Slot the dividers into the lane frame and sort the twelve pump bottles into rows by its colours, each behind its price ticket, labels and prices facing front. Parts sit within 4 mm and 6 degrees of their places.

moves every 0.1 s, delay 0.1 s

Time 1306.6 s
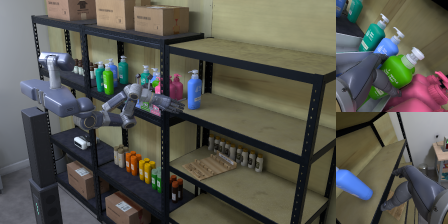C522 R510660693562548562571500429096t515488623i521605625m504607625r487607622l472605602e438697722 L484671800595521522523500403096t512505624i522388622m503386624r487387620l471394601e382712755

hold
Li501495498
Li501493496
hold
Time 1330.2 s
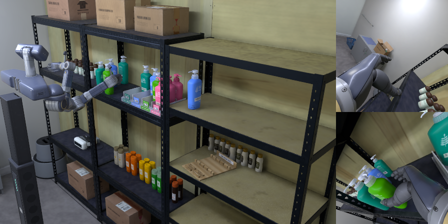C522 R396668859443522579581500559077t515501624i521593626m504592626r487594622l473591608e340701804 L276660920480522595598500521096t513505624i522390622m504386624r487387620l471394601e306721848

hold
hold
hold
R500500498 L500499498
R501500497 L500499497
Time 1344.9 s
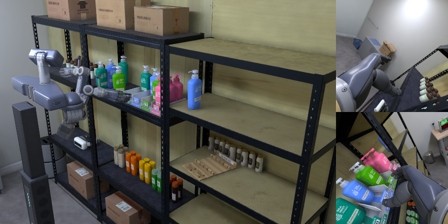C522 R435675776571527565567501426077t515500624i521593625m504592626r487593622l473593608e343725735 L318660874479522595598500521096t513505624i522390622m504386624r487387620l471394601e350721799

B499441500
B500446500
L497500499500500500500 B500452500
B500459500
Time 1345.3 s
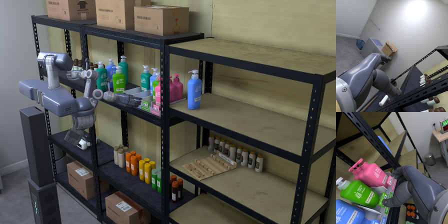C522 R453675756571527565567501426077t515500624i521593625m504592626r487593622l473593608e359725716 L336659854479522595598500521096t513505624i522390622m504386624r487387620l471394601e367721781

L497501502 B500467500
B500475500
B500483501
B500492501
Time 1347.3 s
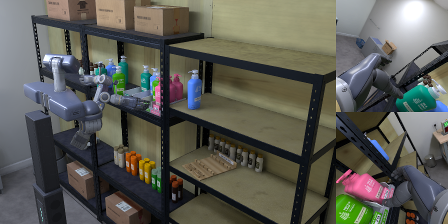C522 R462675746571527565567501426077t515500624i521593625m504592626r487593622l473593608e368725707 L364664840488521597599501512096t515512623i521397625m504393625r487393622l473398604e376725764

L547509491499511500500
L548509492499510500500
L549509493499509499500
L546508493499507499500
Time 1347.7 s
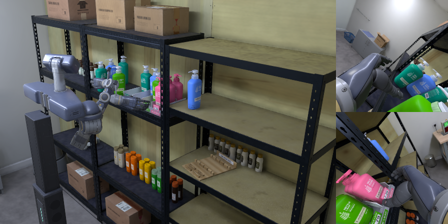C522 R462675746571527565567501426077t515500624i521593625m504592626r487593622l473593608e368725707 L386669836504522598600501496096t515512623i521397625m504393625r487393622l473398604e379724759

L541508494499506499500
L534506496500505499500
L526504498500505500500
L516502503
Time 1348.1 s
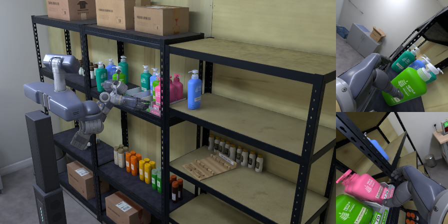C522 R462675746571527565567501426077t515500624i521593625m504592626r487593622l473593608e368725707 L404672835512522597599500488096t515512623i521397625m504393625r487393622l473398604e382721757

L508501507
L503500506
hold
hold
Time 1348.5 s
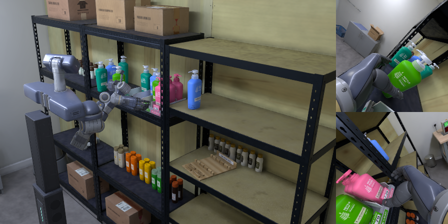C522 R462675746571527565567501426077t515500624i521593625m504592626r487593622l473593608e368725707 L408673837514523596599500486096t515512623i521397625m504393625r487393622l473398604e383720758

hold
hold
hold
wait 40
L500499506500501499500
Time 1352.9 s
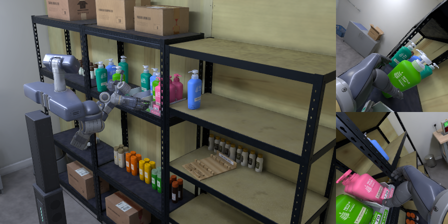C522 R462675746571527565567501426077t515500624i521593625m504592626r487593622l473593608e368725707 L408673837514523596599500486096t515512623i521397625m504393625r487393622l473398604e383720758

L502499514
L502500518500500500500
L502500519
L501499517500499500500
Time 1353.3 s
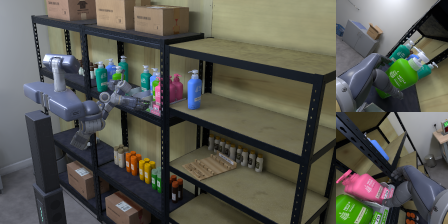C522 R462675746571527565567501426077t515500624i521593625m504592626r487593622l473593608e368725707 L409673845514523596599500485096t515512623i521397625m504393625r487393622l473398604e384718761

L501499514
L500499510500499500500
L500499507
hold
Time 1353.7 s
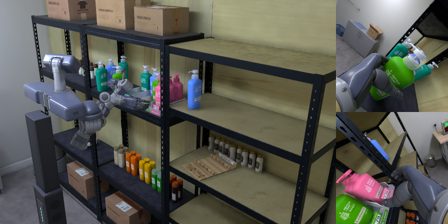C522 R462675746571527565567501426077t515500624i521593625m504592626r487593622l473593608e368725707 L410673851513523597599500487096t515512623i521397625m504393625r487393622l473398604e384715764

hold
Li501497499
L500499499
Li501496499
Li500498499
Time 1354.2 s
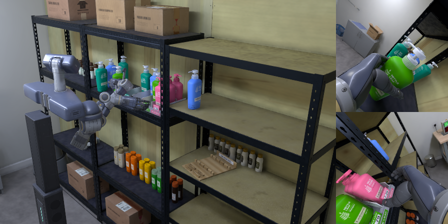C522 R462675746571527565567501426077t515500624i521593625m504592626r487593622l473593608e368725707 L410673851513523596599500487096t515512623i521394624m504393625r487393622l473398604e384715764

Li499500500
L498498498
Li500501500
hold
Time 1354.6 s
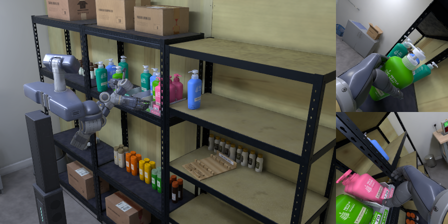C522 R462675746571527565567501426077t515500624i521593625m504592626r487593622l473593608e368725707 L410673851513523596599500487096t515512623i521394624m504393625r487393622l473398604e384715764

hold
hold
Lt500490501i500499499m500506500r500506500l499506503
Lt500484501m500512500r500512500l500510505
Lm500512500l500506503
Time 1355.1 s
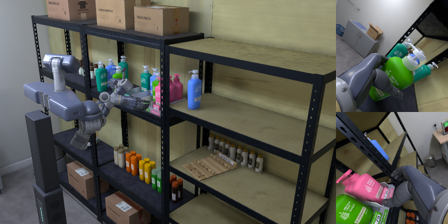C522 R462675746571527565567501426077t515500624i521593625m504592626r487593622l473593608e368725707 L409673851513523597599500487095t515508624i521398625m504396625r487396622l473402606e384715764

Lt500499500m500512500r500510499l500504502
Lt500488502i500507502m500500501r500501500l500496498
Lt501470501i500517504m500504501r500502500
Lt502451496i499523503m500506500r500497500
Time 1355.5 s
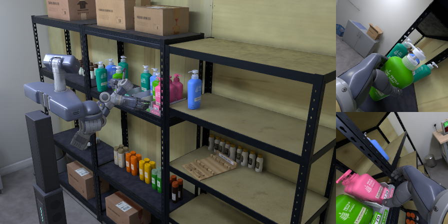C522 R462675746571527565567501426077t515500624i521593625m504592626r487593622l473593608e368725707 L410673851513523597599500487089t515506624i521399626m504405626r487405622l473406607e384715764

Lt502451496m500509500r500502500
Lt502452494i500522502m500510499r501507501l499501501
Lt502455494m500512499r501509501
hold
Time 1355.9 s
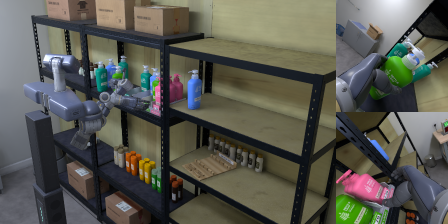C522 R462675746571527565567501426077t515500624i521593625m504592626r487593622l473593608e368725707 L410673851513523596599500487082t515500625i520403626m504404626r487404622l472403606e384715764

hold
hold
R506502493502499499500 L500495499
R512505487504499498500 L500491499501501500500
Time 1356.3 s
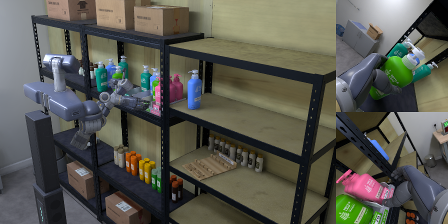C522 R463675745571525566568501426077t515500624i521593625m504592626r487593622l473593608e368726707 L410673851513523596599500487081t515500625i520404626m504405625r487404622l472404607e385714764

R515506485505499497500 L501485497501502500500
R515506484505498497500 L502480494501503500500e506492498
R515506483505498497500 L503477489501505500500t506455495i500518503m500512500
R515506482505499497500 L504476486501506500500
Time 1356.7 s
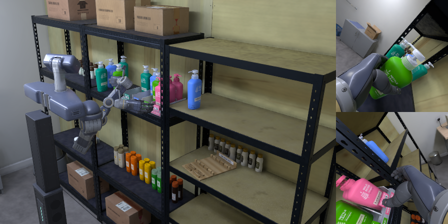C522 R470678740570517569570503428077t515500624i521593625m504592626r487593622l473593608e373732702 L411667850518523596598500482082t512500625i520403626m504404625r487404622l472404607e386712763

R514506483505499498500 L505474484501508500500
R515507484505498498500 L506473482500510500500
R517508483505498497500 L507472480500512499500
R519509481506498496500 L509471477501513499500
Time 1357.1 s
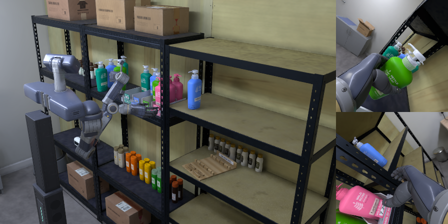C522 R477681733569509572572506431077t515500624i521593625m504592626r487593622l473593608e378738696 L415655843532522592594499467083t513501625i520401626m504405626r487404622l472404607e389709761

R524511476507498496500e515515478 L513473472501514500500
R529514471508497496500e518517472 L517476467500514500500t507454495i500522503m500511500r500507501
R532517468510497495500e522519464 L520482464500515500500
R534518465510497494500 L522489462501515500500
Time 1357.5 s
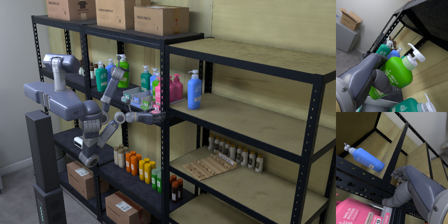C522 R490687722566495575575509435077t515500624i521593625m504592626r487593622l473593608e386746682 L423646830552522583585500447083t514501625i520401626m503405626r487404622l472404607e393706755

R535519465509496495500 L524495461501516500500
R534520466509496496500 L525498461500517500500
R530521468508497496500 L524500464500516500500
R526521471506497496500 L522501466500515499500
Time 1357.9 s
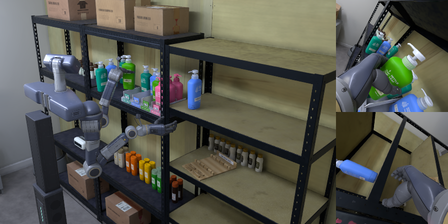C522 R505696707561480577580511440077t515500624i521593625m504592626r487593622l473593608e393750665 L435645812571522567569500428083t514501625i520401626m503405626r486405622l472404607e393708747

R522518474505497497500 L519501470500514499500
R517516478503498498500 L515501475500511500500
R514515480502498499500 L514501479500510500500
R514517480501498500500 L515501477500511500500
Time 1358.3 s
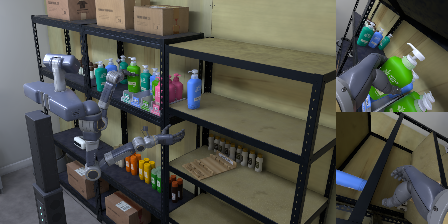C522 R514704696557474578582511444077t515500624i521593625m504592626r487593622l473593608e394750663 L445647800582522553554500416083t514501625i520401626m503405626r486405622l472404607e393710742

R513522476499498500500 L519501472500513500500
R510526473496498501500 L523502467500515500500
R505527473492499503500 L524503469500515499500
R501523476489499505500 L522502473500513499500
